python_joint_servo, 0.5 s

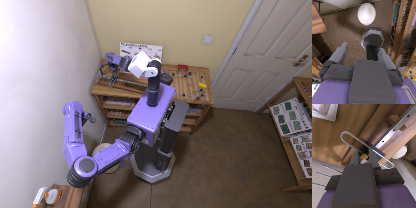R joints 106 -9 -40 63 68 -70 106, 613 -373 101, 0 0 -100, -85 52 0, 29. L joints 170 53 27 126 -24 -95 73, 379 251 323, 0 0 -100, 0 -100 0, 94. Torso joints 785. Base. Camera -140 479 1233, 18 -53 -83, -91 -41 6
right.servo_j([1.857, -0.153, -0.697, 1.095, 1.190, -1.227, 1.846])
right.gripper.move(0.029)
left.servo_j([2.964, 0.925, 0.472, 2.207, -0.419, -1.650, 1.282])
left.gripper.move(0.094)
torso.move(0.785)
base.move(0.000, 0.000, 0.000)

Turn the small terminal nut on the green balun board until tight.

right.servo_j([1.856, -0.095, -0.626, 1.021, 1.084, -1.229, 0.884])
